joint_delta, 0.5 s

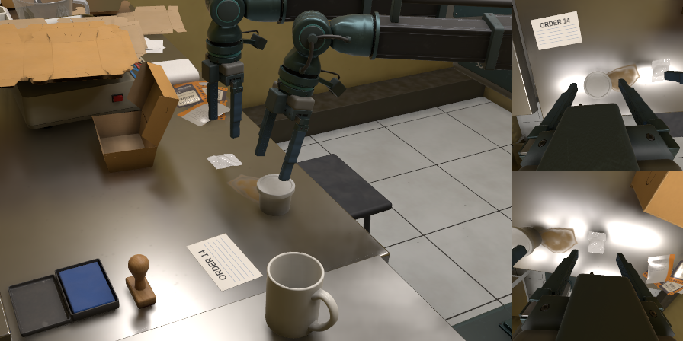R joints 14 130 130 0 -90 -20, 691 -333 975, 0 0 -100, 10 -99 0, 74. L joints -30 93 159 -7 -77 30, 678 -152 983, 25 0 -97, 0 -100 0, 80. Torso joints 725. Camera 1178 719 1595, -40 -75 -53, -89 45 3

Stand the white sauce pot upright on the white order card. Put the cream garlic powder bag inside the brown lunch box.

R500500500500500500500 L498499499497505502500 T483
